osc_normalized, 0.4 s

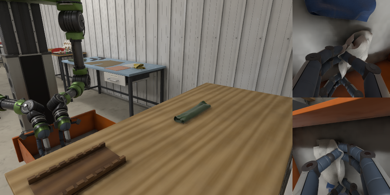R 427 -154 756, 36 -12 -92, -93 -2 -36, 0, tips 0 -8 144, 12 3 147, -12 4 146. L 429 -62 757, 34 -16 -93, 93 -9 36, 0, tips 0 7 144, 12 -5 147, -12 -5 146. Base. Camera 1225 -342 1279, -65 68 -34, 73 69 -1

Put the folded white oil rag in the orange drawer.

[-0.041, 0.001, -0.047, 0.008, 0.039, 0.000, 1.00, 0.000, 0.000, 0.000, 0.000, 0.000, 0.000, 0.000, 0.000, 0.000, -0.042, 0.003, -0.050, 0.010, 0.038, -0.001, 1.00, 0.000, 0.000, 0.000, 0.000, 0.000, 0.000, 0.000, 0.000, 0.000, 0.000, 0.000, 0.000]
